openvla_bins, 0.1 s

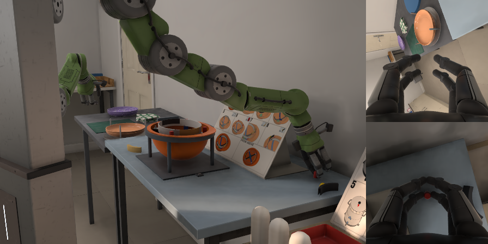R 456 158 1283, 43 86 27, 17 21 -96, 0, tips 18 -7 146, 18 6 146, -18 15 147, -18 -13 147. L -395 -107 1708, 6 46 89, -13 88 -45, 25, tips 19 20 147, 18 -21 147, -18 -21 147, -18 21 147. Base. Camera 1293, -2 -98 -22

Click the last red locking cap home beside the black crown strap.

128 120 125 128 128 128 0 128 128 128 128 128 128 128 128 128 128 128 128 128 128 128 128 128 128 51 128 128 128 128 128 128 128 128 128 128 128 128 128 128 128
